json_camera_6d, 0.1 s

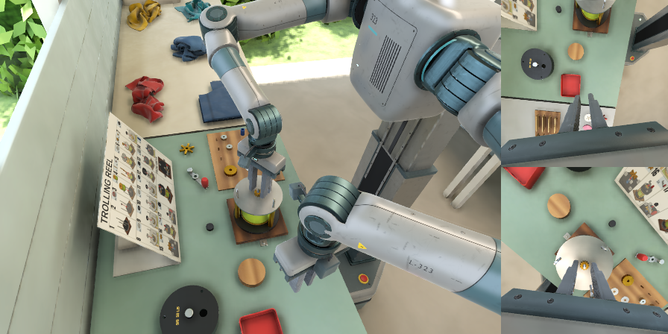R 23 67 918, -3 67 74, -76 -50 42, 31. L 102 229 618, -3 67 74, 88 -33 33, 19. Base. Camera 874, 3 -67 -74
{"right": {"position": [0.023, 0.067, 0.918], "rotation": [-0.649, 0.551, -0.525, -0.760, -0.499, 0.416], "gripper": 0.031}, "left": {"position": [0.102, 0.229, 0.618], "rotation": [-0.465, -0.667, 0.583, 0.885, -0.326, 0.332], "gripper": 0.019}, "base": [0.000, 0.000, 0.000]}

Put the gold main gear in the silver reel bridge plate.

{"right": {"position": [0.008, 0.041, 0.902], "rotation": [-0.649, 0.550, -0.526, -0.760, -0.499, 0.416], "gripper": 0.031}, "left": {"position": [0.102, 0.229, 0.618], "rotation": [-0.465, -0.666, 0.584, 0.885, -0.326, 0.333], "gripper": 0.019}, "base": [0.000, 0.000, 0.000]}
